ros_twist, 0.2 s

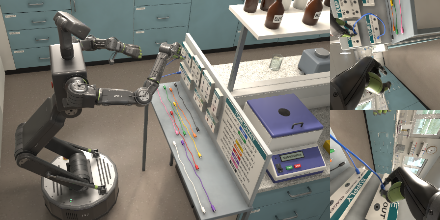R 667 55 256, 79 4 -61, -6 100 -1, 2, tips 16 36 124, 16 59 125, 6 45 62, -10 43 56, -22 42 51. L 453 281 149, 49 64 -60, -79 61 1, 11, tips 15 -28 124, 15 -66 125, 6 -44 74, -10 -40 66, -21 -39 60. Base. Camera -7 -1586 1373, 26 71 -66, 96 -28 7

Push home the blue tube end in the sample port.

right_twist: {linear: {x: 0.001, y: -0.002, z: -0.001}, angular: {x: 0.00, y: 0.00, z: 0.00}}
right_gripper: {position: 0.000}
right_thumb: {thumb_x: 0.000, thumb_y: 0.000, thumb_z: 0.000}
right_index: {index_x: 0.000, index_y: 0.000, index_z: 0.000}
right_middle: {middle_x: 0.000, middle_y: 0.000, middle_z: 0.000}
right_ring: {ring_x: 0.000, ring_y: 0.000, ring_z: 0.000}
right_little: {little_x: 0.000, little_y: 0.000, little_z: 0.000}
left_twist: {linear: {x: 0.000, y: 0.000, z: 0.000}, angular: {x: 0.00, y: 0.00, z: 0.00}}
left_gripper: {position: 0.011}
left_thumb: {thumb_x: 0.000, thumb_y: 0.000, thumb_z: 0.000}
left_index: {index_x: 0.000, index_y: 0.000, index_z: 0.000}
left_middle: {middle_x: 0.000, middle_y: 0.000, middle_z: 0.000}
left_ring: {ring_x: 0.000, ring_y: 0.000, ring_z: 0.000}
left_little: {little_x: 0.000, little_y: 0.000, little_z: 0.000}
cmd_vel: {linear: {x: 0.000, y: 0.000}, angular: {z: 0.00}}
